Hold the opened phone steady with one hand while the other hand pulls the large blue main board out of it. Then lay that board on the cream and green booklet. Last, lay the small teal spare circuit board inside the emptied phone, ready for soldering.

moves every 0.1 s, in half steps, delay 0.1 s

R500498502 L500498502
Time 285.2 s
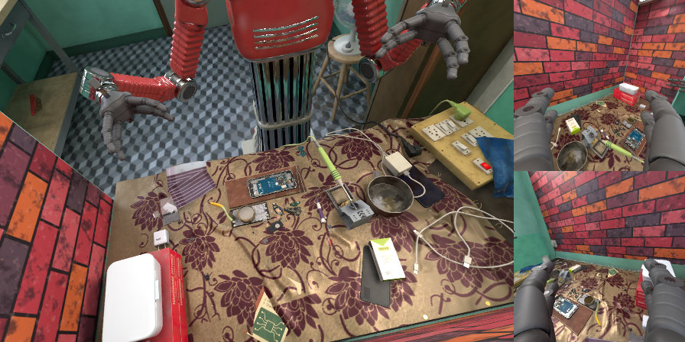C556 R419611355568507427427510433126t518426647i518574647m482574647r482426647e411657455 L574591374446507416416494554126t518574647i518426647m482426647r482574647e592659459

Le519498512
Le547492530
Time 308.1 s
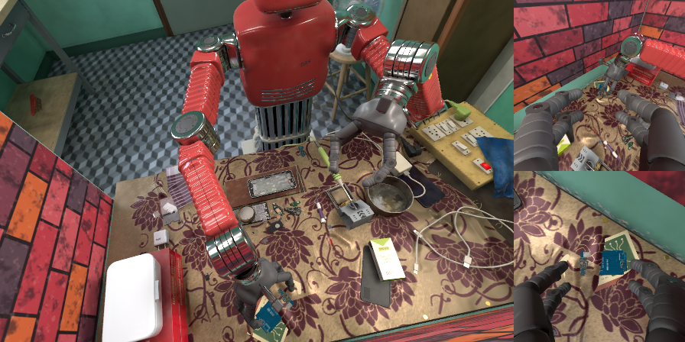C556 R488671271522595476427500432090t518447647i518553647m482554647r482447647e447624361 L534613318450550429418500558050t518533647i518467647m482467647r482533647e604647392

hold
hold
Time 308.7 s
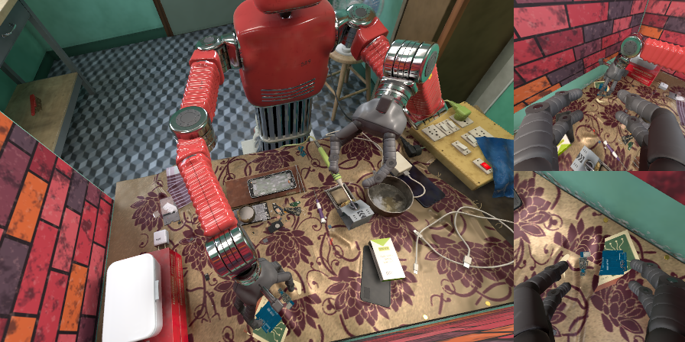C556 R488671271522595476427500432090t518447647i518553647m482554647r482447647e447620362 L534613318450550429418500558050t518533647i518467647m482467647r482533647e604647392

R501492524500490496500t500501500i500498500m500499500r500502500
R506486549499478490500t500504500i500495500m500496500r500505500
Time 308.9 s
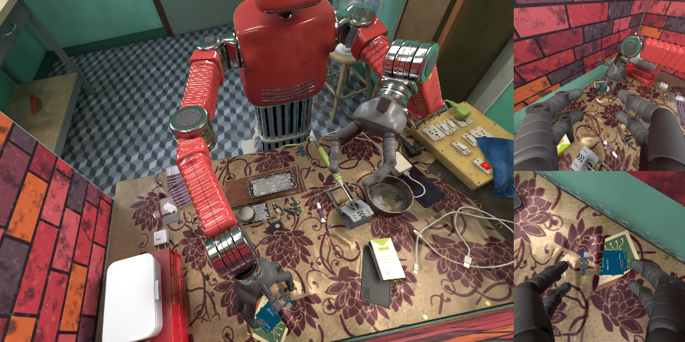C556 R488671271522595476427500432090t518447647i518553647m482554647r482447647e447621362 L534613318450550429418500558050t518533647i518467647m482467647r482533647e604647392

R504482565500470486500t500508500i500492500m500492500r500509500
R507482571502466484500t500510500i500490500m500490500r500511500
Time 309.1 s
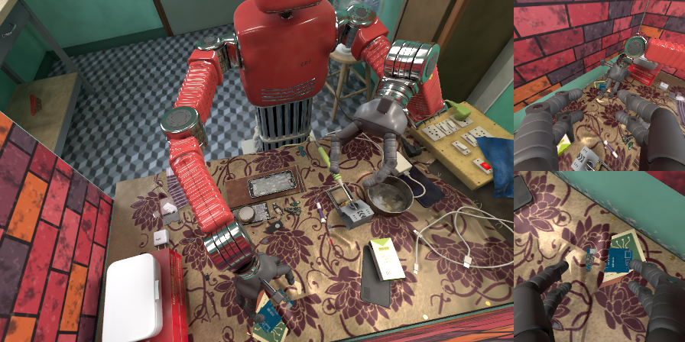C556 R489670275527594478432502427087t518449647i518551647m482552647r482448647e438621363 L534613318450550429418500558050t518533647i518467647m482467647r482533647e604647392

R511482574502464484500t500508500i500489500m500489500r500511500
R509484574502464484500t500506500i500488500m500488500r500511500e435510520
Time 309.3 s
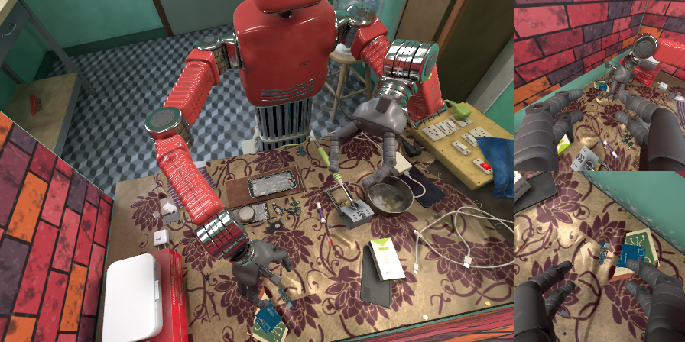C556 R490668283534592482442506419075t518455647i518546647m482547647r482455647e429622364 L534613319450550429418500558050t518533647i518467647m482467647r482533647e604647392

R509486574502464484500t500504500i500488500m500488500r500511500
R511486574502464482500t500505500i500488500m500488500r500512500
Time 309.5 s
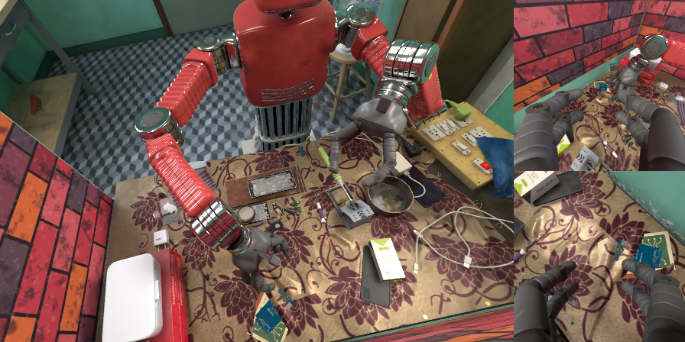C556 R492667290541590487453508412064t518459647i518539647m482540647r482461647e422623366 L534613318450550429418500558050t518533647i518467647m482467647r482533647e604647392

R511488574502464482500t500508500i500494500m500489500r500510500
R509488572502464484500t500510500i500495500m500495500r500505500
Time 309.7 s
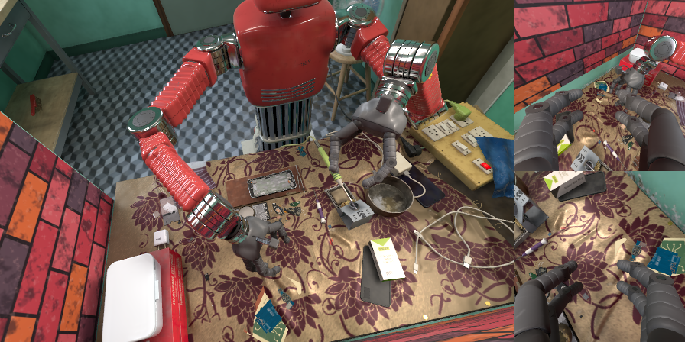C556 R493666298548588493465511407054t518462647i518532647m482533647r482468647e417624368 L534613319450550429418500558050t518533647i518467647m482467647r482533647e604647392

R510490570502464484500t500510500i500496500m500496500r500504500
R511492572502464484500t500505499i500490498m500491498r500509498e472518515
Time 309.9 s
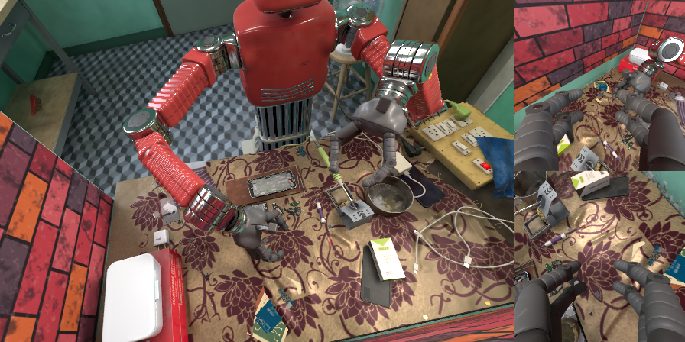C556 R494665306553585500478513403045t518468647i518529647m482528647r482473647e412627370 L534613318450550429418500558050t518533647i518467647m482467647r482533647e604647392

R509494572502464484500t500501500i500499500m500498500r500501500e474516515
R511492574502464484500t500501500i500499500m500499500r500501500e478516511
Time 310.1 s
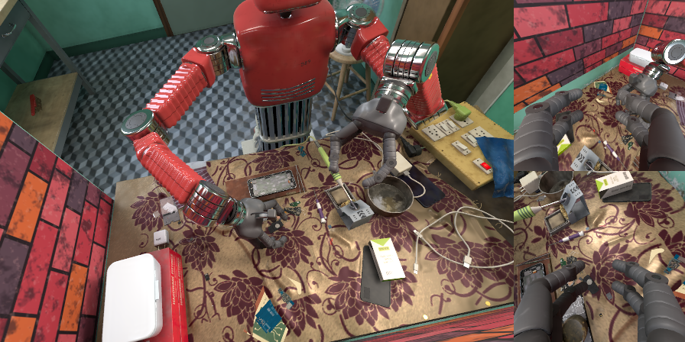C556 R495664313558581507492514401036t518473646i518525646m482525647r482475646e409629371 L534613318450550429418500558050t518533647i518467647m482467647r482533647e604647392

R511494572502464484500t500502501i500503501m500503501r500497501e483520510
R511498572502464484500t500502500m500502500e487522508
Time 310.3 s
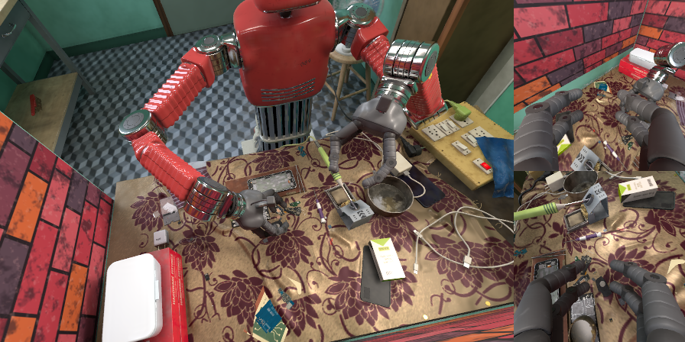C556 R497663321561578515506515401036t518472646i518524646m482524646r482476646e407630373 L534613319450550429418500558050t518533647i518467647m482467647r482533647e604647392

R511500572502464484500i500501500e489522509
R512500570500466484500
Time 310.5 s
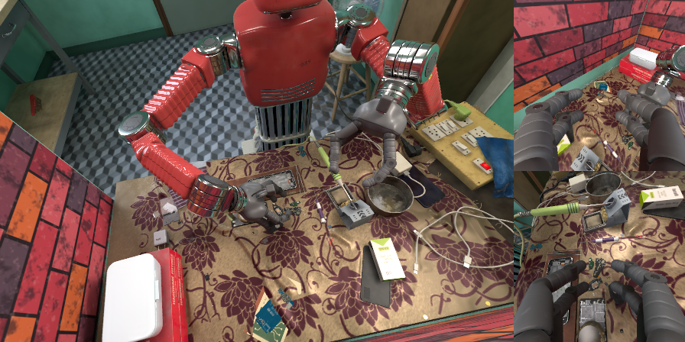C556 R498663329563574524520514403035t518474647i518525647m482525647r482475647e405632374 L534613318450550429418500558050t518533647i518467647m482467647r482533647e604647392

R511504572500464484500
R513504572502464484500
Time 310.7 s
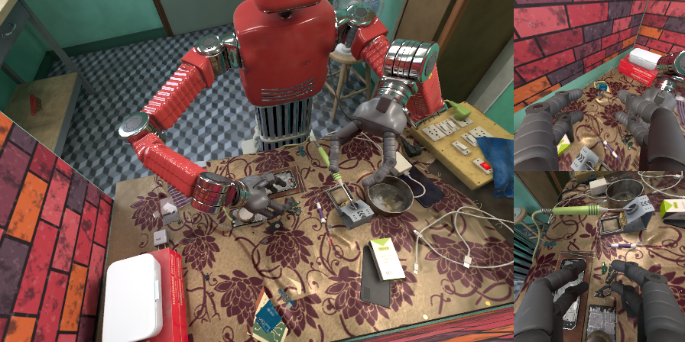C556 R499664337563571531532513406035t518474647i518525647m482525647r482475647e404635375 L534613319450550429418500558050t518533647i518467647m482467647r482533647e604647392

R515506576502464484500
R517508577502464486500
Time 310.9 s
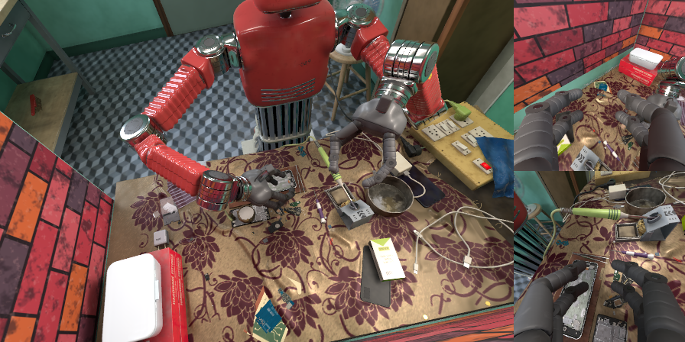C556 R500664344563567540545511411035t518474646i518525646m482525647r482475647e404637375 L534613318450550429418500558050t518533647i518467647m482467647r482533647e604647392

R520512583502464486500e506522501
R526514586502464484500e508522499
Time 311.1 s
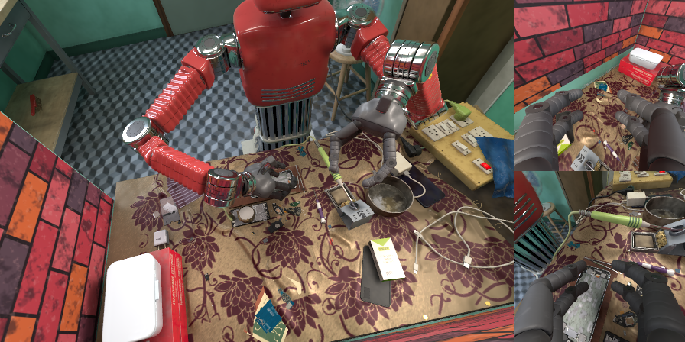C556 R502665352560564548556508418035t518474646i518525646m482526647r482475647e404640376 L534613319450550429418500558050t518533647i518467647m482467647r482533647e604647392

R528518582502470486500
R528524580501474488500
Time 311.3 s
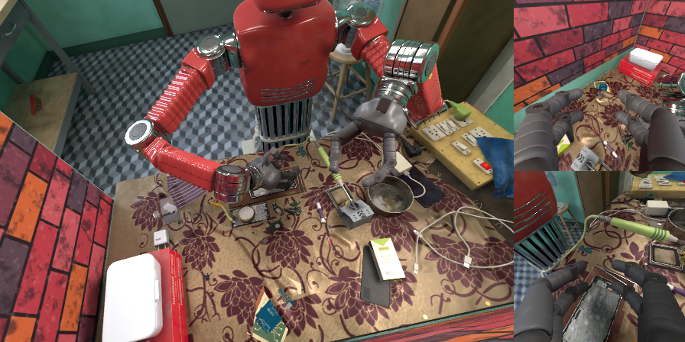C556 R505667362557560556567505426035t518474646i518525646m482526647r482475647e405642376 L534613319450550429418500558050t518533647i518467647m482467647r482533647e604647392

R528522568501480492500
R527522558501486494500
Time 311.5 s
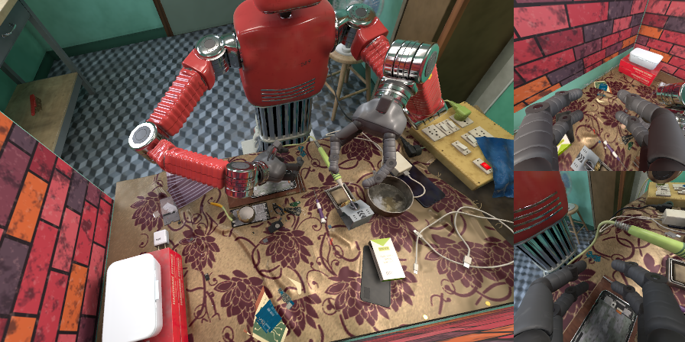C556 R508669370554558561574502433035t518474646i518525646m482526647r482475647e406645375 L534613318450550429418500558050t518533647i518467647m482467647r482533647e604647392

R523520543500492496500
R518516530
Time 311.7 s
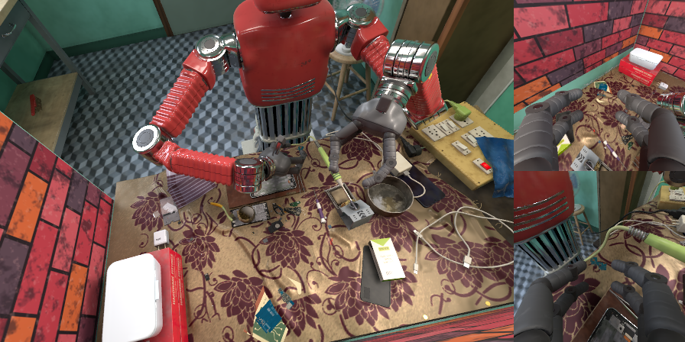C556 R511672376552556564578501437035t518474646i518525646m482526647r482475647e407648375 L534613319450550429418500558050t518533647i518467647m482467647r482533647e604647392

R510508515
R503502506
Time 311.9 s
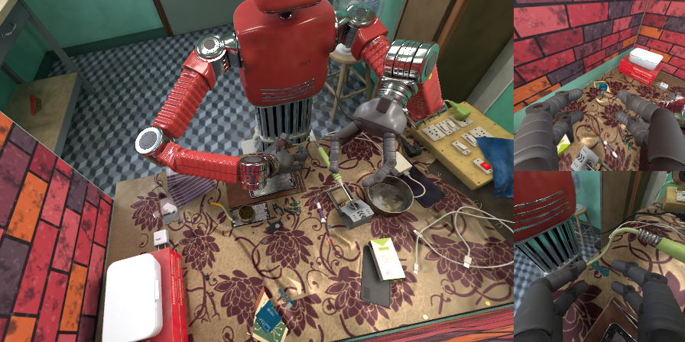C556 R513674380551556565579500438035t518474646i518525646m482526647r482475647e408650375 L534613318450550429418500558050t518533647i518467647m482467647r482533647e604647392

R500498502
hold
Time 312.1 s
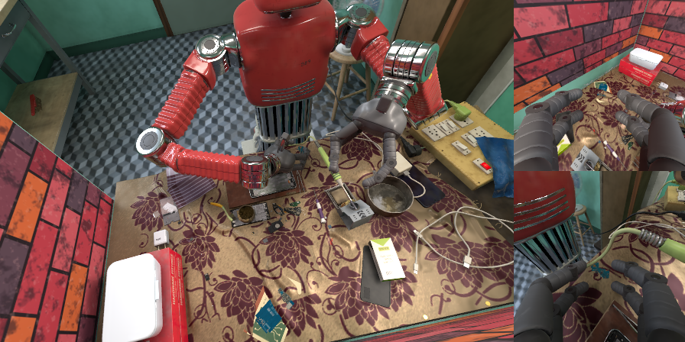C556 R513675380551556565579500438035t518474646i518525646m482526647r482475647e409650375 L534613318450550429418500558050t518533647i518467647m482467647r482533647e604647392

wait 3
R500496500
hold
hold
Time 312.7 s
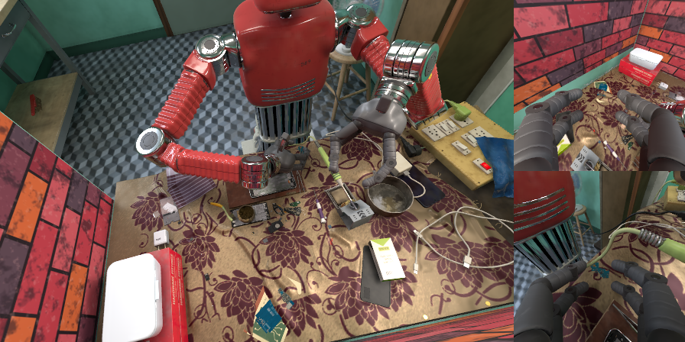C556 R513675380551556565579500438035t518474646i518525646m482526647r482475647e409650375 L534613318450550429418500558050t518533647i518467647m482467647r482533647e604647392

hold
R508506515498504500500
R517514526498510500500
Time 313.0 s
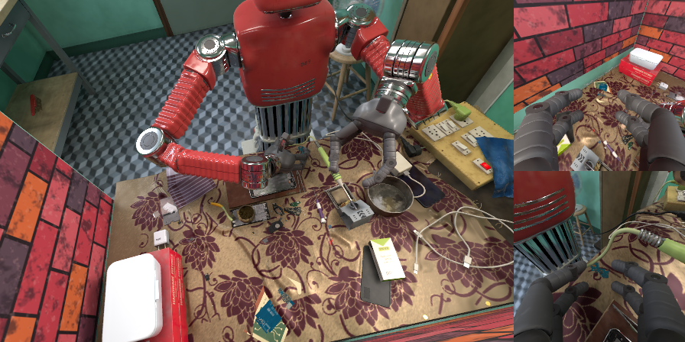C556 R513675380551556565579500438035t518474646i518525646m482526647r482475647e409650375 L534613318450550429418500558050t518533647i518467647m482467647r482533647e604647392

R518514530500510500500
R517510524
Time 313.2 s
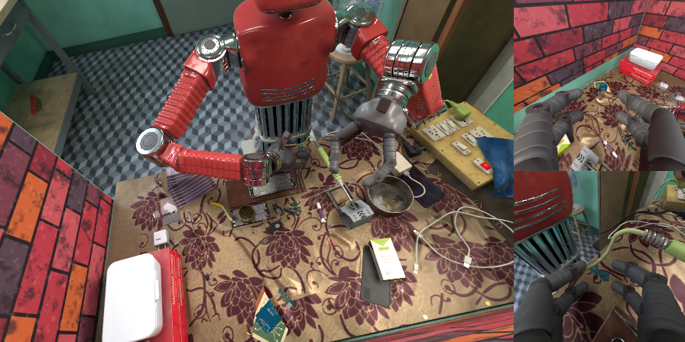C556 R515676383553556563577500436035t518474646i518525646m482526647r482475647e408651376 L534613318450550429418500558050t518533647i518467647m482467647r482533647e604647392

R510508513500502500500
R505506505e500498500
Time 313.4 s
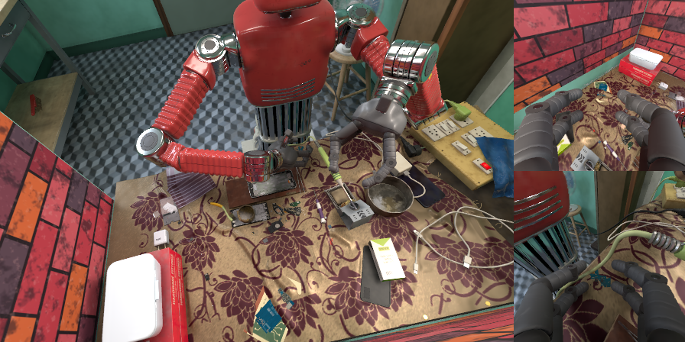C556 R517678385555556562575500434035t518474646i518525646m482526647r482475647e408652376 L534613319450550429418500558050t518533647i518467647m482467647r482533647e604647392

R500502502
hold
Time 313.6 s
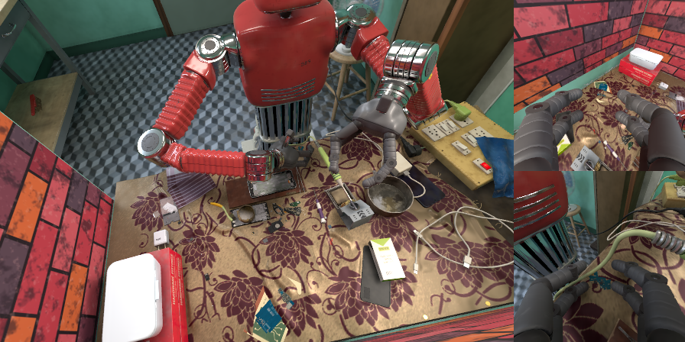C556 R518678385555556562575500434035t518474646i518525646m482525646r482475647e408652376 L534613318450550429418500558050t518533647i518467647m482467647r482533647e604647392

hold
Rt500503500i500497500m500497500r500503500
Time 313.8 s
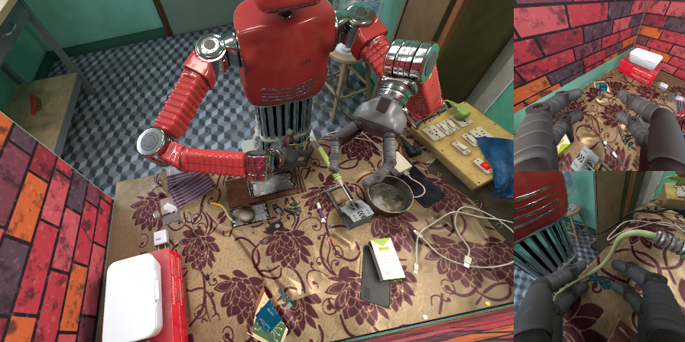C556 R517678385555556562575500434035t518474646i518525646m482526646r482475647e408651376 L534613319450550429418500558050t518533647i518467647m482467647r482533647e604647392

Rt500505500i500495500m500495500r500505500
hold
Rt500505500i500495500m500495500r500505500
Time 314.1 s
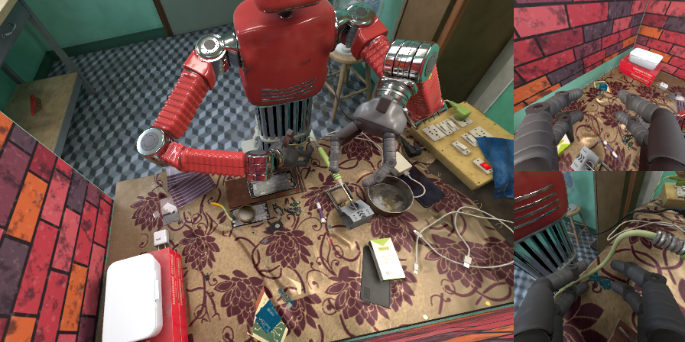C556 R517678385555556562575500434030t518477646i518523646m482524647r482476647e408651376 L534613319450550429418500558050t518533647i518467647m482467647r482533647e604647392

Rt500504500i500496500m500495500r500506500
Rt500502499i500497499m500496499r500505499
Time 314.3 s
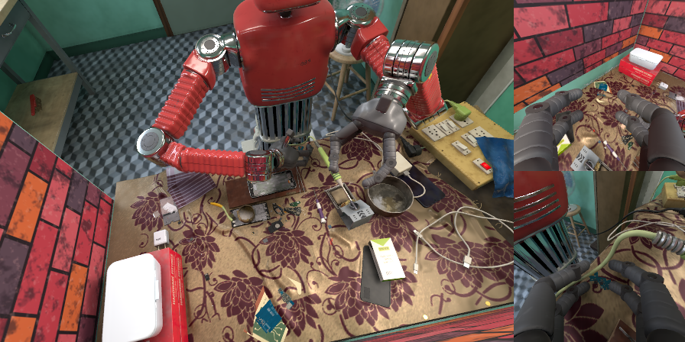C556 R517678386555556562575500434025t518480646i518521646m482522647r482477647e408651376 L534613319450550429418500558050t518533647i518467647m482467647r482533647e604647392

Rt500505498i500491497m500491497r500511497
Rt500509497i500487496m500486496r500516495
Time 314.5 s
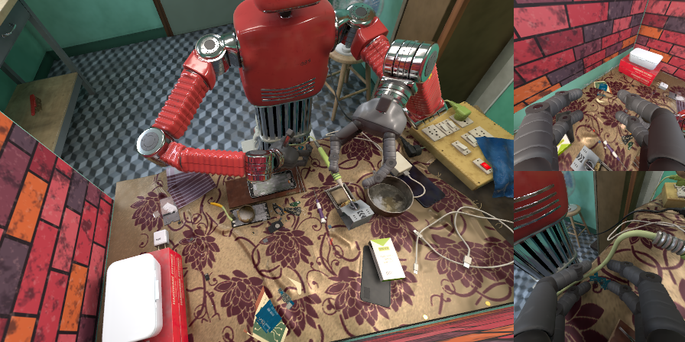C556 R517678386555556562575500434020t518482646i518518646m482520647r482479647e408651376 L534613319450550429418500558050t518533647i518467647m482467647r482533647e604647392

R498498500m500486495
R498494500i500493498r500516495
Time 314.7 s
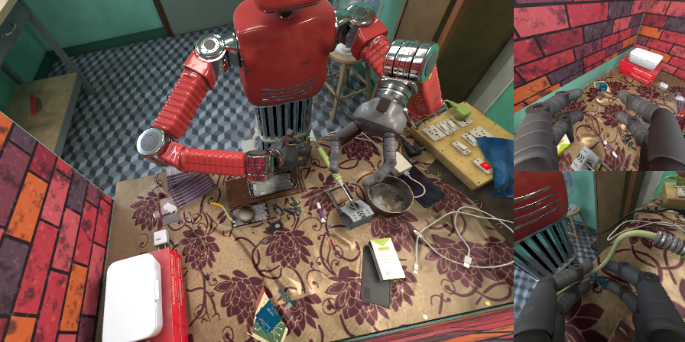C556 R517678386555556562575500434010t518486645i518512644m482519646r482479647e408651376 L534613319450550429418500558050t518533647i518467647m482467647r482533647e604647392

R498492498t500493503i500510504m500498500r500504500
R498492500t500491503i500512504r500505499
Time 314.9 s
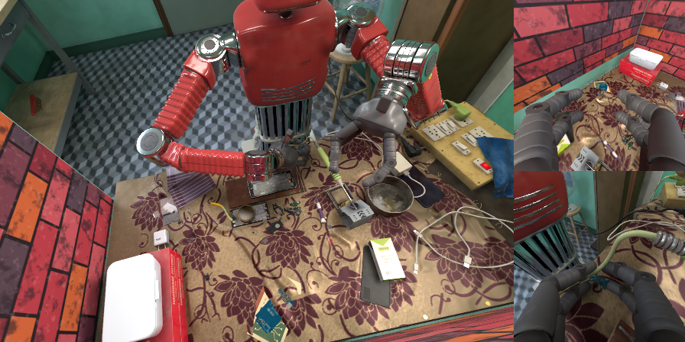C556 R517678385555556562575500434003t518489644i518508643m482519647r482479647e408651376 L534613318450550429418500558050t518533647i518467647m482467647r482533647e604647392

Rt500492503i500513504m500497500
Rt500498501i500504501r500505499
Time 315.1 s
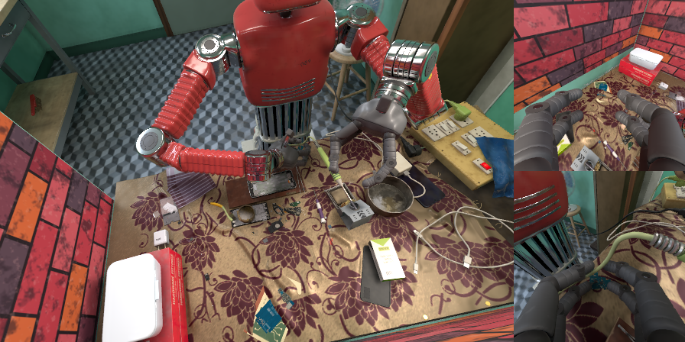C556 R517678385555556562575500434015t518484646i518515646m482520647r482480647e408651376 L534613318450550429418500558050t518533647i518467647m482467647r482533647e604647392

Rt500501500i500499500m500495499
Rr500505498
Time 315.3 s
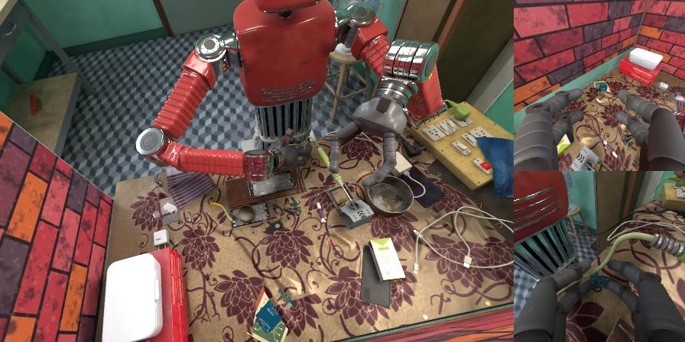C556 R517678385555556562575500434023t518481647i518520647m482520647r482481647e408651376 L534613318450550429418500558050t518533647i518467647m482467647r482533647e604647392

R495496495m500494498
R487492488r500506498
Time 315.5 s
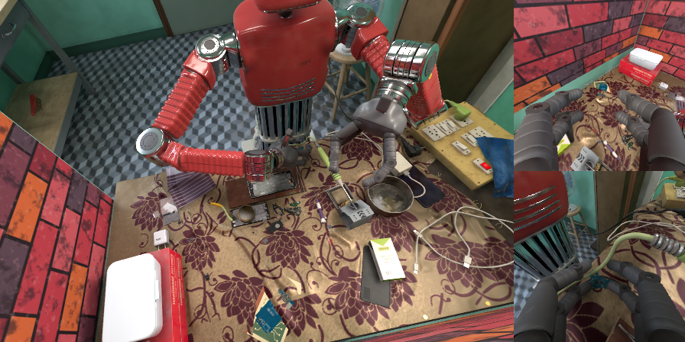C556 R517678385555556562575500434020t518482647i518519647m482520648r482481647e408651376 L534613319450550429418500558050t518533647i518467647m482467647r482533647e604647392

R480490479m500493498
R473486471r500507498
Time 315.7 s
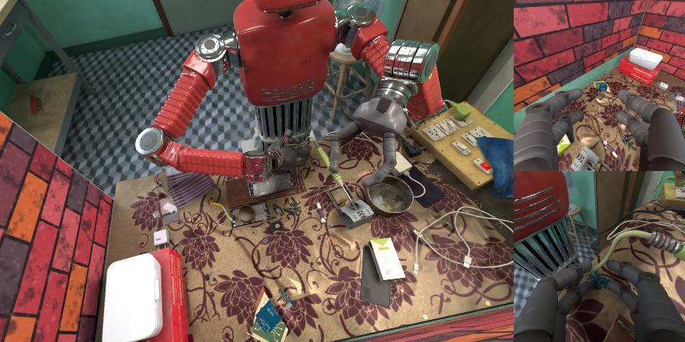C556 R516677384555556562575500434020t518482647i518518647m482520648r482480647e407651376 L534613318450550429418500558050t518533647i518467647m482467647r482533647e604647392

R464476461500502500500m500492498
R459462455500506500500r500508498
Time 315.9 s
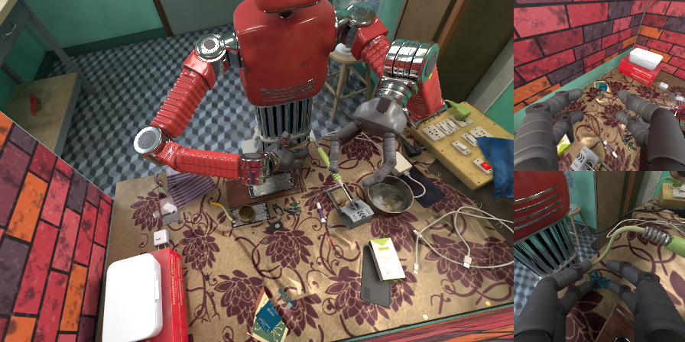C556 R513676381555556562575500434020t518482647i518518647m482520648r482480647e406650377 L534613319450550429418500558050t518533647i518467647m482467647r482533647e604647392

R452456450500516500500m500491497r500508497
R445458443500528500500
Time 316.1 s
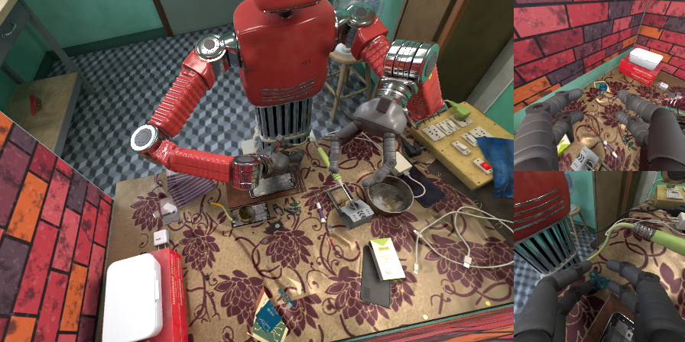C556 R509673376556556561574500432020t518482647i518518647m482520648r482480647e404648378 L534613318450550429418500558050t518533647i518467647m482467647r482533647e604647392

R444468447500536500500r500509497e439474539
R453480456500538500500m500490497e440478543
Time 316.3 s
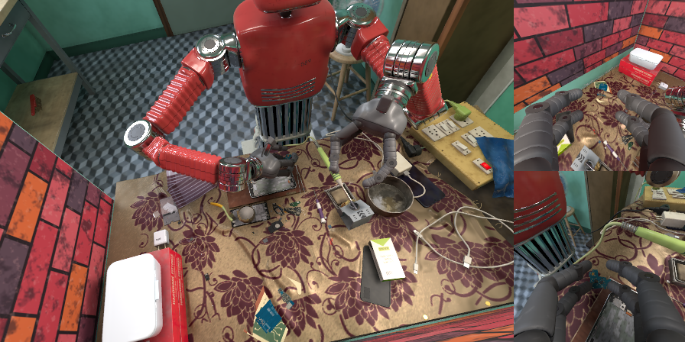C556 R503668370562556555567500425020t518482647i518518647m482520648r482480647e398646381 L534613318450550429418500558050t518533647i518467647m482467647r482533647e604647392

R458490463500540500500m500490496r500510497e444486548
R460496465500540500500e450486546
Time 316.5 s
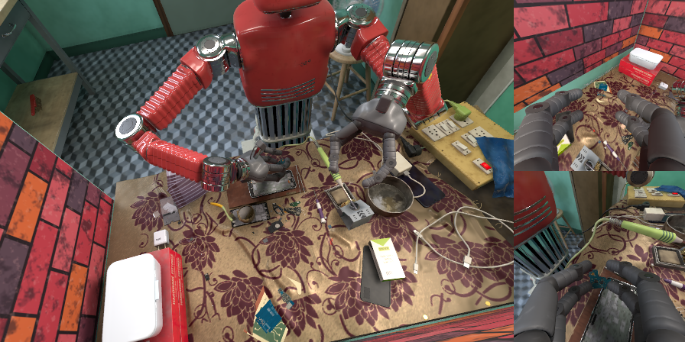C556 R499666365569556546556500417020t518482647i518518647m482520648r482480647e392643385 L534613318450550429418500558050t518533647i518467647m482467647r482533647e604647392

R464506467498538500500m500489496r500511497
R466516468500536500500m500489496
